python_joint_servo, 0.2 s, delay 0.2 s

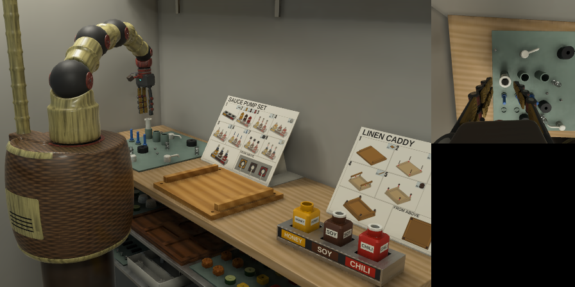R joints -28 62 13 36 -1 68 40, 775 384 149, 2 -1 -100, -21 -98 1, 52. Torso joints 342. Base. Camera -969 -1260 664, 78 56 -28, 58 -82 0
arm.servo_j([-0.481, 1.086, 0.230, 0.624, -0.021, 1.182, 0.705])
arm.gripper.move(0.052)
torso.move(0.342)
base.move(0.000, 0.000, 0.000)

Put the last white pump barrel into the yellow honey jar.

arm.servo_j([-0.477, 1.068, 0.242, 0.641, -0.021, 1.169, 0.702])
